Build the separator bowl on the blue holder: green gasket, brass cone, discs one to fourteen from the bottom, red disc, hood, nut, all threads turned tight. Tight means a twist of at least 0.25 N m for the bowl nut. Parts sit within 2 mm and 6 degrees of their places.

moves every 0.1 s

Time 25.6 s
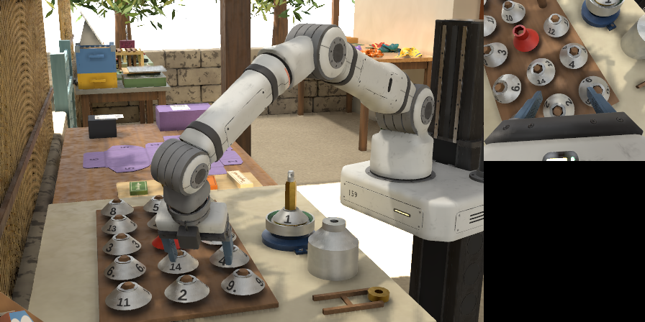C516 R482610492507586550599500486089e536525527

R486507480
R494510492
R499507499
hold
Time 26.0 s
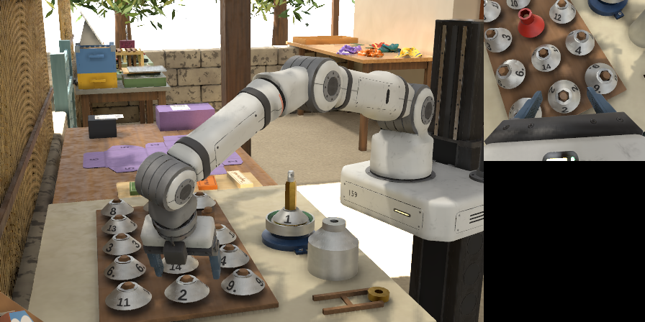C516 R478613486507586550599500487089e534537523

hold
hold
hold
R499510501500501500500
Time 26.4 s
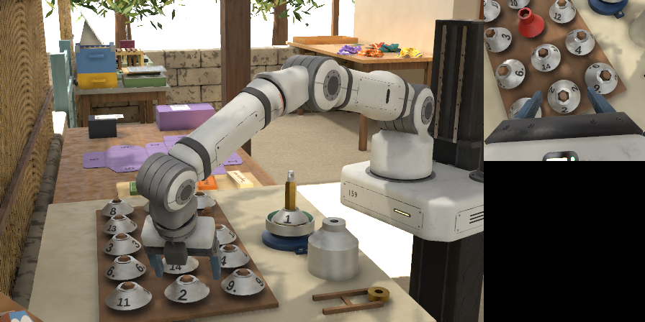C516 R478613486506587550599500487089e534536523

R497519501500502500500
R498521501
R499515500
R500507500
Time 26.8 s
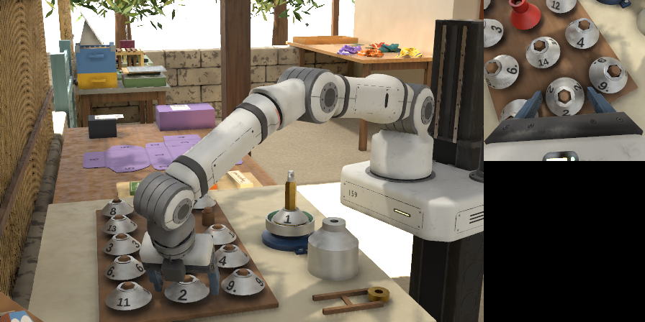C516 R477621486507586550599500486089e533542523

R500503500
hold
R501499500500500500477
hold
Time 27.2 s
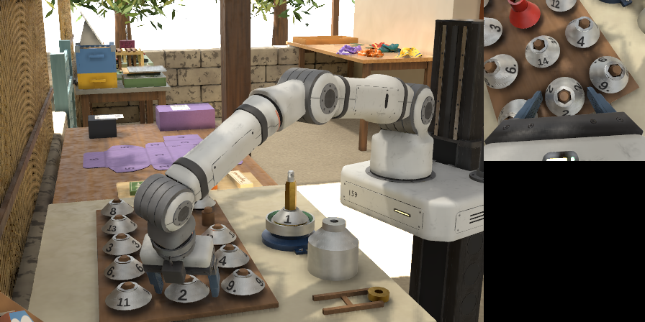C516 R478621486507586550599500486087e533542523

R500500500
hold
hold
hold
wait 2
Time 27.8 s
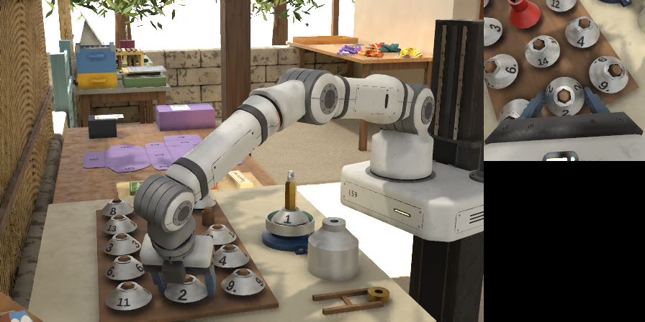C516 R477621486507586550599500486076e533542523

R501486502
R504473506
R512466517499501501500
R522468530500502500500
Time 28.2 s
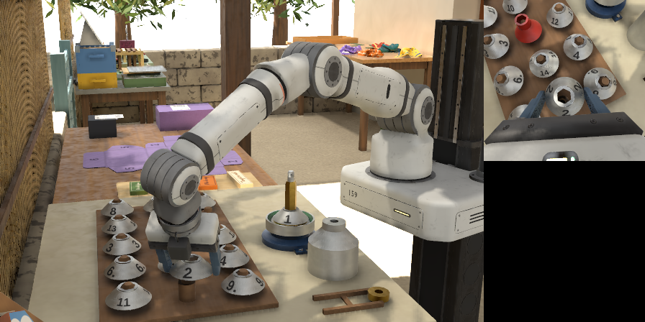C516 R481611491507587549599500485076e535530525

R528472538500503500500
R530477541500503500500
R531480543501503500500
R531480543501503499500
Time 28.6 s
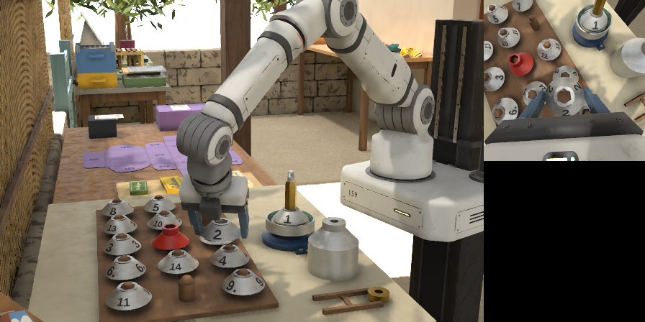C516 R494601509509587549598501481076e542504536

R531480543500503499500
R531480543500503499500
R531479543501503500500
R531479542501503500500
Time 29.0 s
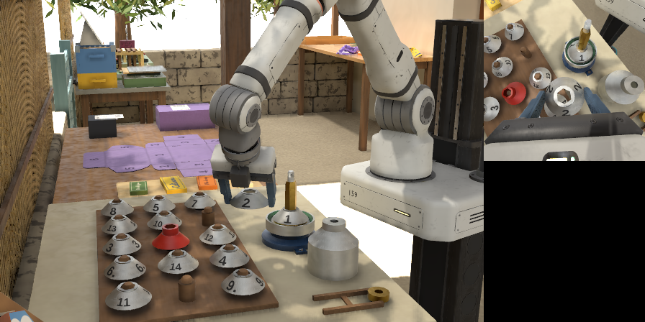C516 R507593527511587549597500477076e552487549

R531480542
R531481542500502499500
R531484543500503500500
R530489542501503500500
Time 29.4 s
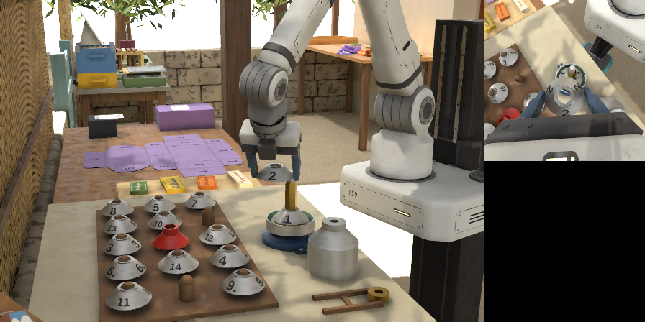C516 R521586545512587548597500474076e563474562

R527496537501503500500
R521503529
R512509516500501499500
R504511506
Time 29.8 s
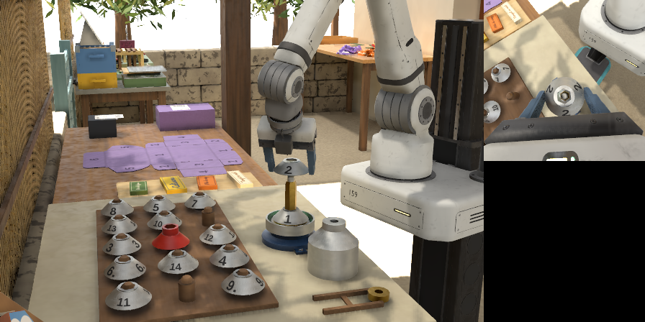C516 R529588555514587548596500472076e569470570

R499508500
hold
hold
hold
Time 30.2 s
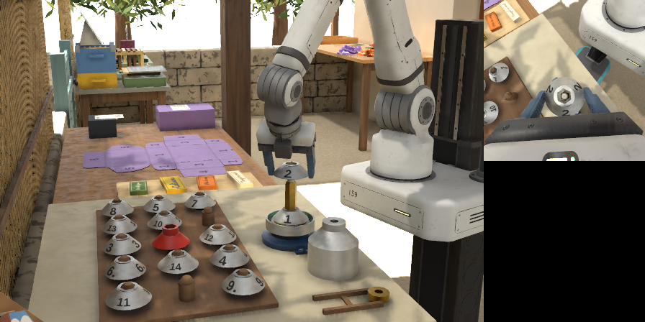C516 R528589555514587548596500472076e567470569

R500510500
R500521500500501500500
R500523500
R500520500
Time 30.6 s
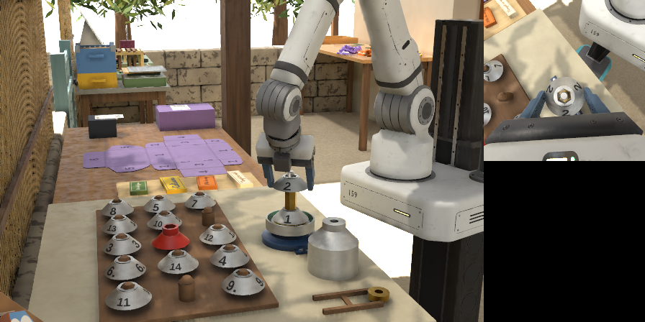C516 R528597555515587548596499471076e564473565

R500519501
R500521500500500501500
R500525500
R500527500
